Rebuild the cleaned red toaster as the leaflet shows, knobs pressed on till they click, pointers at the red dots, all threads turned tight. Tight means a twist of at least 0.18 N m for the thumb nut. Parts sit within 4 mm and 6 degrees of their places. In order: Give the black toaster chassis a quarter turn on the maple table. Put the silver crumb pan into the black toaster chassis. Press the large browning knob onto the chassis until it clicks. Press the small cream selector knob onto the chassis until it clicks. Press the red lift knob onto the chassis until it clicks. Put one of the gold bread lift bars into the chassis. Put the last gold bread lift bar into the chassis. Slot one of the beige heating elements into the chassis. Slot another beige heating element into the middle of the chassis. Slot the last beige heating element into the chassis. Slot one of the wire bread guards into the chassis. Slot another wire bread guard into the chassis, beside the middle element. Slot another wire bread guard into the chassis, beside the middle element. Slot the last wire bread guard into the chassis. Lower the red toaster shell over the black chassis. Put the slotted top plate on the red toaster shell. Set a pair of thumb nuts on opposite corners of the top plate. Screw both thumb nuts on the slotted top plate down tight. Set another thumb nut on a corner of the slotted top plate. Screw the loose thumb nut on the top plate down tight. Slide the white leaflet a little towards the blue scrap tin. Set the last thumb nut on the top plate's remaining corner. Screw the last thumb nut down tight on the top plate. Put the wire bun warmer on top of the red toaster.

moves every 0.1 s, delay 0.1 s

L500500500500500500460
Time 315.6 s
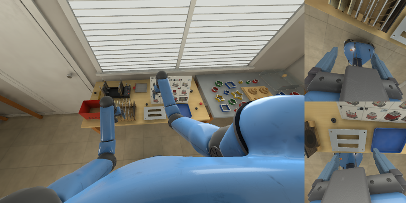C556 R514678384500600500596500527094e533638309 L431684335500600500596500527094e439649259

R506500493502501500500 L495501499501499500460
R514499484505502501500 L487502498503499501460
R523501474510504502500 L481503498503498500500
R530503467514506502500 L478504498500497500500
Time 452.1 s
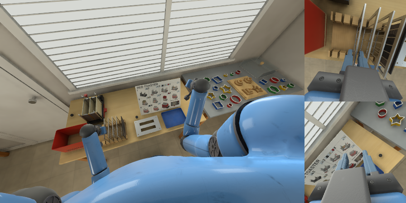C556 R567638379512573567591519464040e550651282 L407695311495597526597498526016e444654226

L500499500
hold
hold
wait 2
L500489500
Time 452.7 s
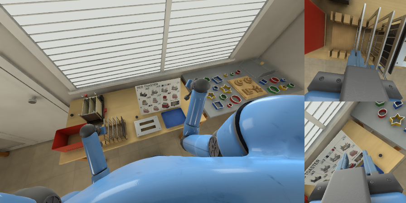C556 R567638379512573567591519464040e550651282 L407695311495597526597498526004e444654226

L500477500
L500467500
L499460501
L494456506502500501500
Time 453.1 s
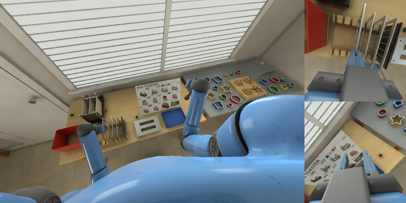C556 R567638379512573567591519464040e550651282 L407684311495597526597498526003e442654230

L488455511504499502500
L483456516509499505500
L479458520513499508500
L476462522515499510500
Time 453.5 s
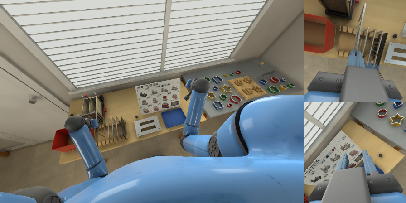C556 R567638379512573567591519464040e550651282 L400662318488592538596502527003e438653238

L473467525515499510500
L468473529512499508500
L464478532509500506500
L462485534503500502500
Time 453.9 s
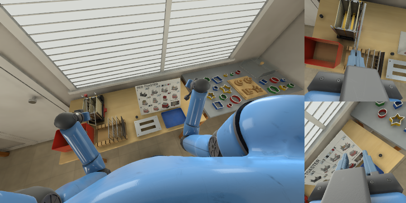C556 R567638379512573568591519464040e550651283 L388650329478582552595508529003e432652247

L461492533497500499500
L461498532492500496500
L462503531489500494500
L463508530487500492500
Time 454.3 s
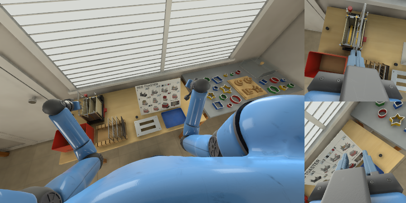C556 R567638379512573567591519464040e550651282 L369648346482588544596506528003e417643266

L464512528486500492500
L467514526488500494500
L472515522491500495500
L481513515495500497500
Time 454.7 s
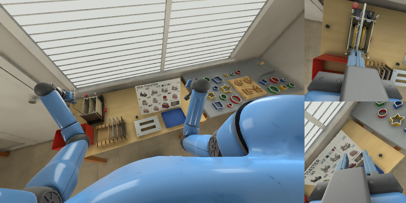C556 R567638379512573567591519464040e550651282 L354655357492596527596500527003e403627282

L488510509498500499500
L495506504499500500500
hold
hold
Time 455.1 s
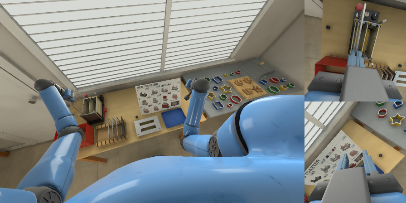C556 R567638379512573567591519464040e550651282 L351658360493597525596500527003e401624284

hold
hold
L500501499502501500500
L500502498505501501500
